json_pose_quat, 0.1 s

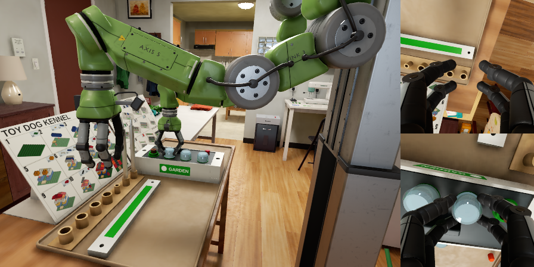R 479 -165 103, 1 0 -100, 97 26 1, 28, tips 18 -22 146, 18 22 146, -18 21 146, -18 -22 146. L 458 271 249, 0 0 -100, -22 98 0, 32, tips 19 24 147, 18 -24 147, -18 -24 147, -18 24 147. Base. Camera 146 677 453, 23 -93 -29, -97 -25 3
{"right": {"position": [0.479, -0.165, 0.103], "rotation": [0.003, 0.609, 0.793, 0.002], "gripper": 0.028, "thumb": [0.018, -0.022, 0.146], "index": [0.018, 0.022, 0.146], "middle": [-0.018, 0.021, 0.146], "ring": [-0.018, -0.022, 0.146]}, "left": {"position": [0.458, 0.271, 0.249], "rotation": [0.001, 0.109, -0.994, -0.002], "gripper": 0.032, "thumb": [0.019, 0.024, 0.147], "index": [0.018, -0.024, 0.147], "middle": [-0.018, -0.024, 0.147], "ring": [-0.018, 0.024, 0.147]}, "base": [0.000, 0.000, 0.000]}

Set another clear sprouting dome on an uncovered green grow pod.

{"right": {"position": [0.479, -0.165, 0.101], "rotation": [0.004, 0.609, 0.793, 0.003], "gripper": 0.013, "thumb": [0.018, -0.017, 0.144], "index": [0.018, 0.015, 0.144], "middle": [-0.018, 0.016, 0.145], "ring": [-0.018, -0.014, 0.144]}, "left": {"index": [0.018, -0.025, 0.147], "middle": [-0.018, -0.025, 0.146], "ring": [-0.018, 0.023, 0.147]}}
